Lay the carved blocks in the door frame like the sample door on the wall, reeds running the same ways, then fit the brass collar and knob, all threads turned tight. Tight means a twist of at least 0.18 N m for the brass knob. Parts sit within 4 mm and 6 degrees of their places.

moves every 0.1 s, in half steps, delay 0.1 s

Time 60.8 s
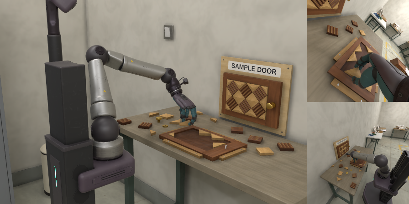C515 R538629640500600500569500427027t515526624i524569626m506568625r490542556l478542551e436550633

R484510475500510500500t501511497i499494498
R491506487500506500500
hold
Rt501513497i499493499
Rt501514496i499493498
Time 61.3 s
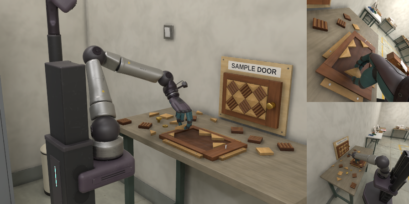C515 R534631635500600500562500422028t515526624i524568625m506568625r490543556l478542551e434550633

Rm500493497
hold
hold
R500510496
R500520496
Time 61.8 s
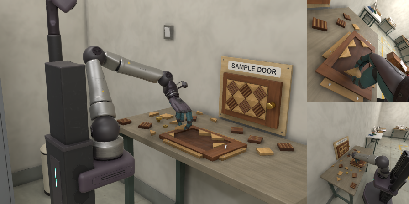C515 R534631635500600500562500422027t515526624i524568625m506568625r490543556l478542551e434551633

R500526498
R500524498
R498518500
R496510500t501511498i499495499m500495499
Rt500504500i500498500m500498500
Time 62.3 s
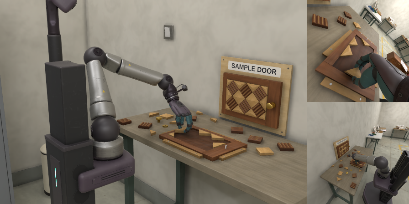C515 R534635635500600500562500422027t515526624i524568625m506568625r490543556l478542551e434552635

R498500500t500499500i500501500m500501500
Rt500497500i500503500m500503500
Rt500496500i500504500m500504500
Rt500497500m500503500
R500500498i500501500
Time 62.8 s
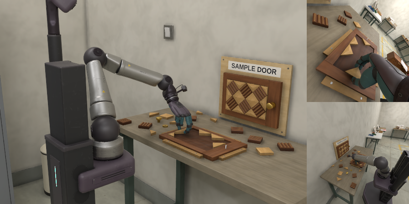C515 R534636635500600500562500422033t515523624i524571625m506571625r490543556l478542551e434552635

Rt500498500
hold
R500498498
R500496498
hold
Rr500498502l500499502
Rt500499500i500501500m500501500r500499504l500499503
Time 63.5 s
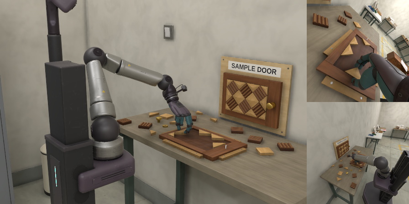C515 R534636635500600500562500422037t515521624i524573625m506573625r490543556l478542551e434552635

Rr500498507l501497504
Rl501499505
Rr500500504
R500494498r500500502l500500503
R500476498r500500502
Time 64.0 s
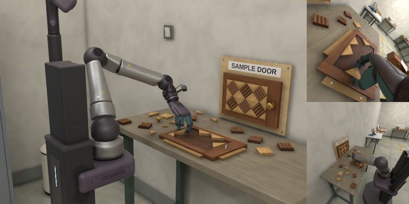C515 R534636635500600500562500422039t515520624i524574625m506574625r490541563l479540557e434552635

R500454500t500497500i499503500m500503500l500500502
R497450512r500500502
R497456530r500499501
R494472563i500501500
R491486591
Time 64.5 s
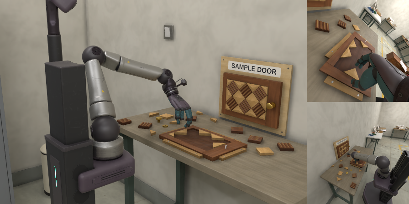C515 R533628639500600500562500422044t515517624i523576625m506577625r490540566l478539559e433550633

R487494622
R485498642500498500500
R486504644
R487510634
R488520612
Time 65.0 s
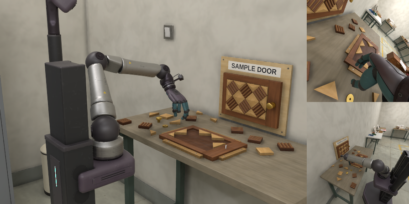C515 R531627664501600499563499422044t515517624i523577625m506577625r490540566l478539559e435558641

R490526589
R492524561
R494520541502500502500
R498512522
R499506510
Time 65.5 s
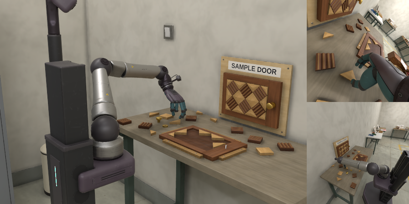C515 R530632680500600500563500422044t515517624i523577625m506577625r490540566l478539559e438566649

hold
hold
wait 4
R500514496
R502528496t500504500i500496500m500496500
R500538496t501505500i500498500m500498500
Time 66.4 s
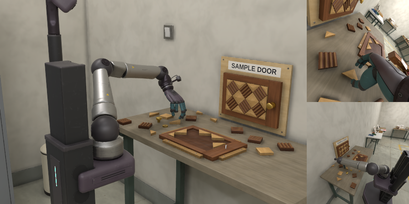C515 R530633681500600500563500422044t515517624i523577625m506577625r490540566l478539559e439567649

R500536498t500503500i500496500m500496500
R500528498t500505500
R500518498t500503500i500496500m500496500
Rt500503500i500495500m500495500
Rt500503500m500495500
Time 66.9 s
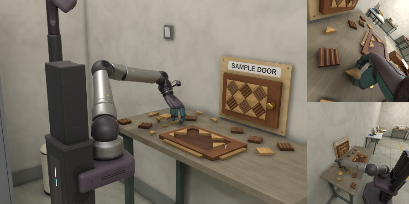C515 R530640681500600500563500422034t515523624i523572625m506572625r490540566l478539559e439569651

Rt500501500i500499500m501500500
Rt501508499i500498500m500498499r500500499l501500499
Rt501513497i499495499m500496498r500500497l501500497
R500496498t501515496i499494498m500494497
R500476498t501515496i499491498m500491498r500500497
R501454494500498500500r500500497l500500498
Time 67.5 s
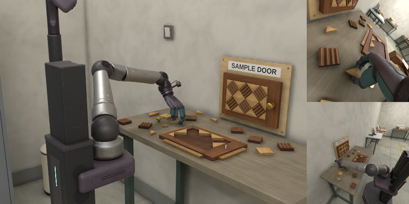C515 R530640681500600500563500422028t515526624i524569625m506569625r490540563l479539557e439569651

R500442482500490500500l500500498e488474479
R501442466500478500500r500500497l500501498
R502446438500460500500
R504452411500442500500m500493497r500501497l500501498
R505466381500424500500
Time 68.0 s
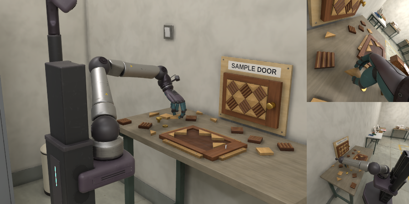C515 R530630676500600500570500429027t515526624i524568625m506568625r490540560l479540554e436563646

R505482359500410500500
R504494349500402500500r500501498l500501498
R504500349500400498500
R504506371500412498500
R506510399500428500500r499502499
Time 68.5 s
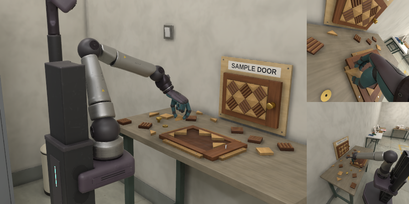C515 R532625650500600500598500481027t515526624i524568625m506568625r490541557l478542551e432539613

R511512423498440500500e552466371
R515510430498448500500e535482408
R514510432498452500500e515492442
R508510435500458500500e499496472
R506510435500460500500e491500491
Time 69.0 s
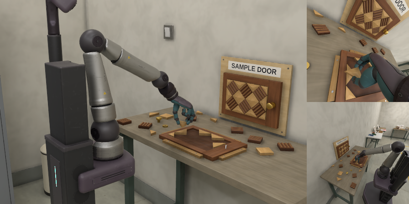C515 R533627633500600500597500525027t515526624i524568625m506568625r490543556l478542551e441530586

R504510437500462500500e492500499
R500512434500460498500e492502503
R489514429500460498500e490502505
R486514435500462498500e495502507
R489510451502470498500e502500504
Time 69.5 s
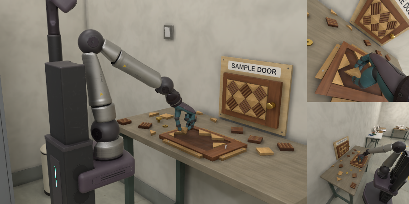C515 R533629620499600500587501550027t515526624i524568625m506568625r490543556l478542551e439530585

R495508468502480498500e508500501
R500504482500488500500e508500501
R499502490e504500504
hold
hold
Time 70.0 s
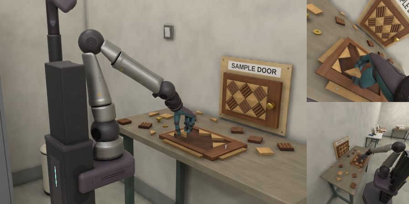C515 R532631613500600500579500562027t515526624i524568625m506568625r490543556l478542551e440530585

hold
hold
R500510498
R500522498502500500500
R500528498
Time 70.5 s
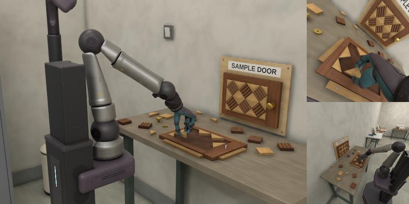C515 R532632613500600500578500562027t515526624i524568625m506568625r490543556l478542551e440530586

R500526498
R498518496e512500499
R496510496t501511498i499494499m500495499
R496504496t500504499i500498499m500498499
Rt500499500i500501500m500501500
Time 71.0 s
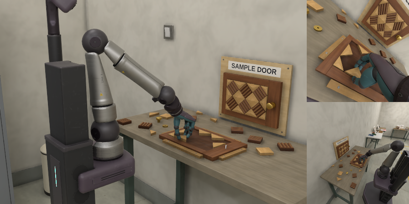C515 R531636613500600500578500562028t515526624i524569626m506569625r490543556l478542551e443530584

Rt500497500i500503500m500503500
Rt500495500i500504500m500504500
Rt500496500
R500500498
Rr500499502l500500502
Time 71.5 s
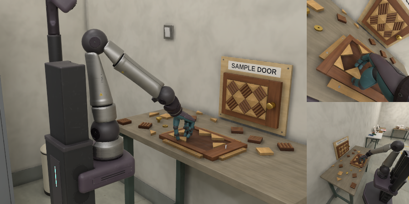C515 R531636612500600500578500562037t515521624i524573625m506573625r490543556l478542551e443530584

Rt500499500i499501500r500498506l500499504
R500498498r500499505l501497504
R500496498r500499503l501498505
Rr500500502
Rt500499500r500500502l500500503
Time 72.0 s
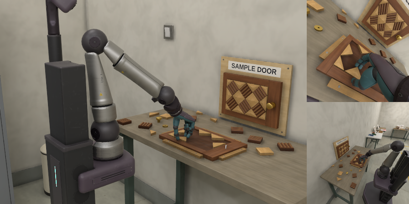C515 R531636612500600500578500562038t515520624i524574625m506573625r490541561l479539556e443530584

R500498500r500500503
Rl500500502
Rr500500502
Rr500500502
R500496498
R500476498r500499501e477504530
R500458498e459510554
